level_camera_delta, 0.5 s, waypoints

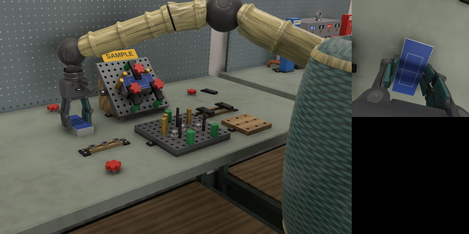R -316 459 1129, 0 100 1, -78 0 -63, 58. Base. Camera 489, 1 36 93, 100 -3 0

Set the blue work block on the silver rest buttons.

R501484500500500500490 B500500500
